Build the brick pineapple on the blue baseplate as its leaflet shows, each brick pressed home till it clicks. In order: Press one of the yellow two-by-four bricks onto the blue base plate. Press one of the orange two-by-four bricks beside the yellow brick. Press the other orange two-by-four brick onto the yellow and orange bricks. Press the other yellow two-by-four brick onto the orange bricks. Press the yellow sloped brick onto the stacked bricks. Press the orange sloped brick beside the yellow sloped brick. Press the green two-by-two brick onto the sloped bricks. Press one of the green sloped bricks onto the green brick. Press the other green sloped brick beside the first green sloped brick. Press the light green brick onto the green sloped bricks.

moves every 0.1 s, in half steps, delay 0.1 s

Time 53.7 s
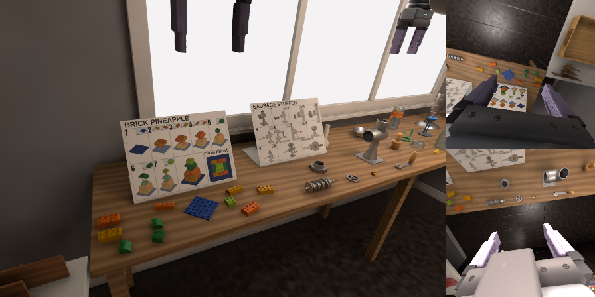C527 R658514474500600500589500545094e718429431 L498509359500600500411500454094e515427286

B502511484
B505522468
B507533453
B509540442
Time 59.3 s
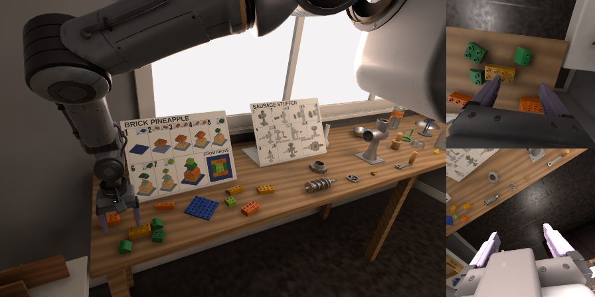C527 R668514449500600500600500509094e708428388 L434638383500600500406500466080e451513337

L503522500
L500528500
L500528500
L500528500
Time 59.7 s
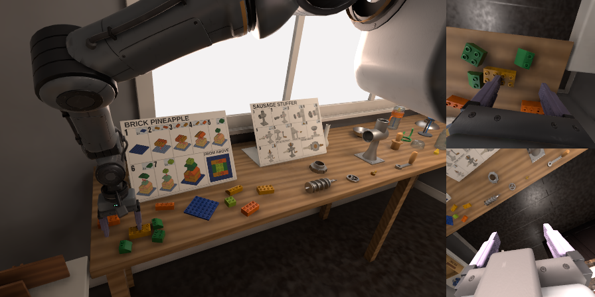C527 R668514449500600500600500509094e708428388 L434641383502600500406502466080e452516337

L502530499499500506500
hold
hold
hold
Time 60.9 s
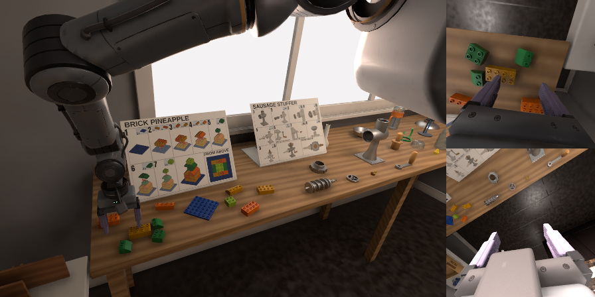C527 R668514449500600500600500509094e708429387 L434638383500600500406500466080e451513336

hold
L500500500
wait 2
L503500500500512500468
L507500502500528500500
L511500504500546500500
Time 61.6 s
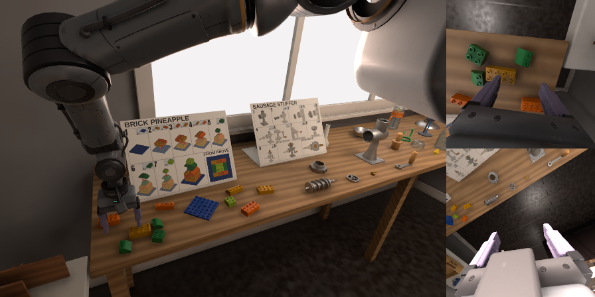C527 R668514449500600500600500509094e708428388 L434638383500600500405500469080e451512336

L515500503500560500500
L515500503500566500500
L515500503500566500500
L515500503500566500500
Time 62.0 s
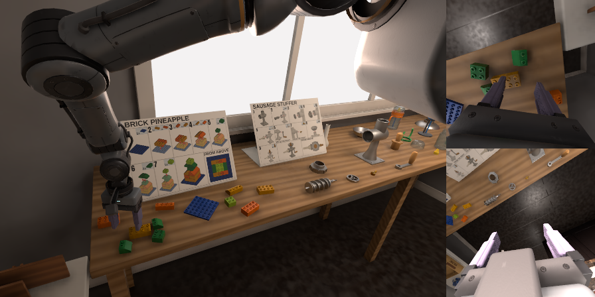C527 R668514449500600500600500509094e708428388 L438638384500600500401500512053e451511337

L517500505500566500500
L517502505500566500500
L517502505500566500500
L517500505500566500500
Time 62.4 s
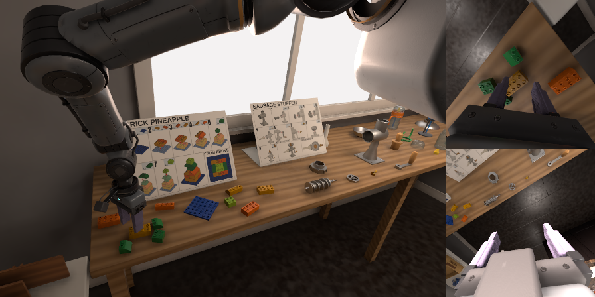C527 R668514449500600500600500509094e708428388 L441638385500600500419500559048e450510338

L515500503500564500500
L512500503500552500500
L510500503500538500500
L506500501500524500500
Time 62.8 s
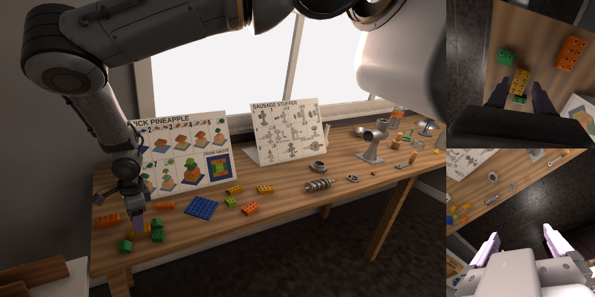C527 R668514449500600500600500509094e708428388 L444638386500600500454500589048e450510339

L503502500500512500500
L501512502
L501522502
L502528499500500500500
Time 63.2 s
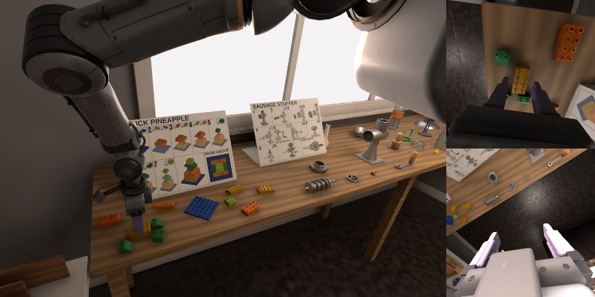C527 R668514449500600500600500509094e708428388 L445639386500600500466500594048e450511339

L499528498
L500520500
L501510502
hold
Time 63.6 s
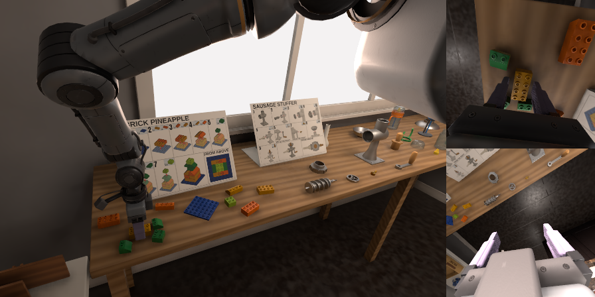C527 R668514449500600500600500509094e708428388 L445644386500600500466500594048e452516340

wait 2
L499500498500500500460
L499500498500500500460
L500500500500500500460
hold
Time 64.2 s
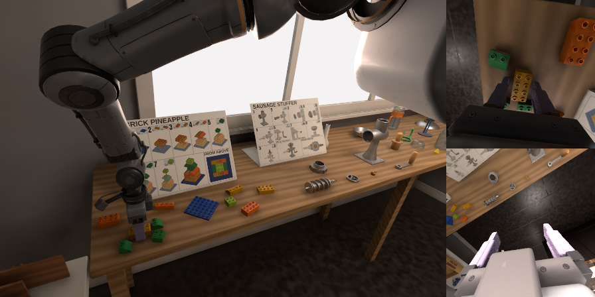C527 R668514449500600500600500509094e708428388 L445645386500600500466500594048e452516340

hold
hold
L500500500500500500460
hold
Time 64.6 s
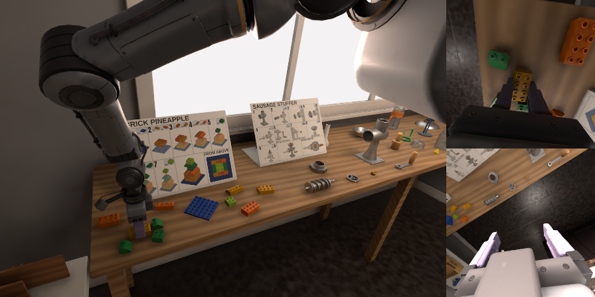C527 R668514449500600500600500509094e708428388 L445645386500600500466500594031e453516340

L500490500
L500472500
L513462510500492500500
L540464527500480500500
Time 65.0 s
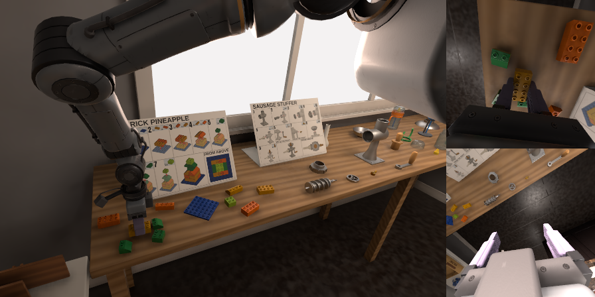C527 R668514449500600500600500509094e708428388 L446641386499600500465500594030e451513340

L564476541499470498500
L574488548499462498500
L578498550500460500500
L581502550500460500500
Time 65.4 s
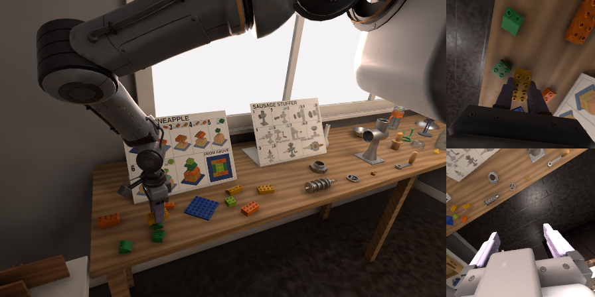C527 R668514449500600500600500509094e708428388 L460636395500600500443500582030e452514341

L580504552500460500500
L578508550500462500500
L578510550500462500500e532546536
L578510550500460500500
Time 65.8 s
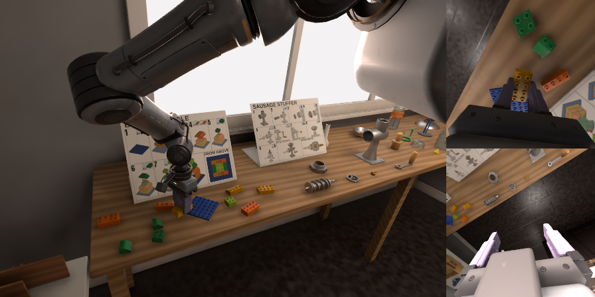C527 R668514449500600500600500509094e708428388 L478638406500600500421500561030e457524347

L572508548500464500500
L557506536500472500500
L540504527500478500500
L527504517500486500500
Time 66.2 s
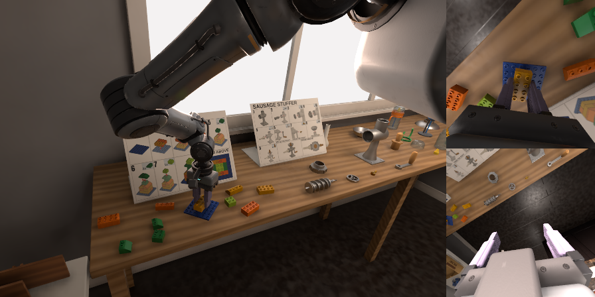C527 R668514449500600500600500509094e708428388 L492639416500600500408500540030e465534355

L515504509500492500500
L508502504
hold
hold
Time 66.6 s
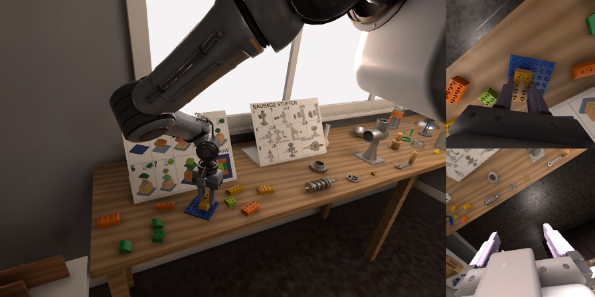C527 R668514449500600500600500509094e708428388 L495640418500600500406500534030e468536357

L500500500500500500500
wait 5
L496502495
L494506492
L495508494
L498508497
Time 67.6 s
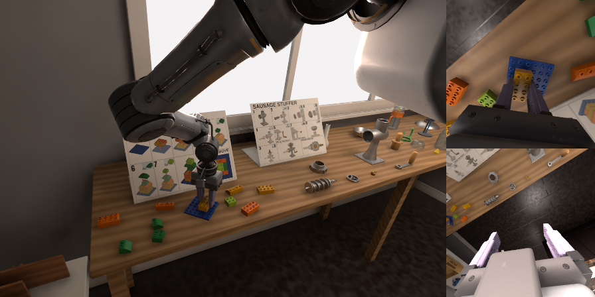C527 R668514449500600500600500509094e708429388 L494641417500600500406500535030e468536356

L500508500
L502510499
L502512499
L500514497
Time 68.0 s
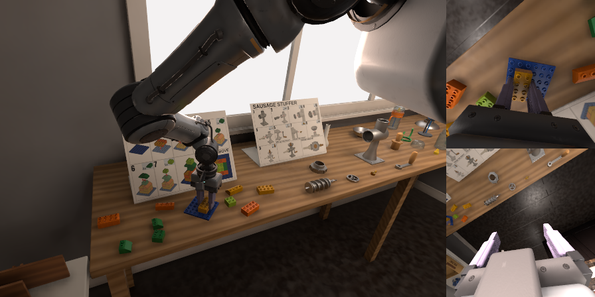C527 R668514449500600500600500509094e708429388 L494642417500600500406500534030e468537356

L502520496
L504526492
L505522491
L504520492
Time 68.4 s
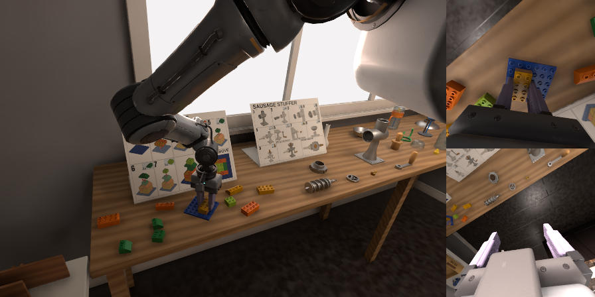C527 R668514450500600500600500509094e708428388 L494643417500600500406500535030e469537356

L502512496
L499502498
L500500500
hold
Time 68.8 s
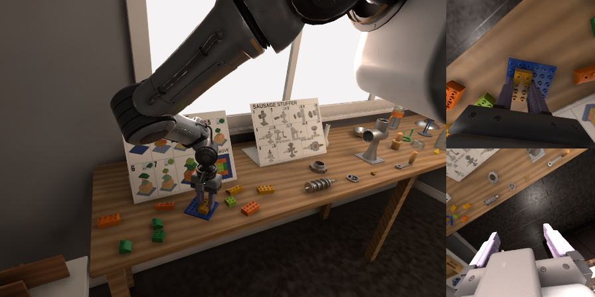C527 R668514449500600500600500509094e708429388 L494643417500600500406500535030e468537356

hold
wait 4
L501500502500500500540
L501500502500500500540
L500500500500500500540
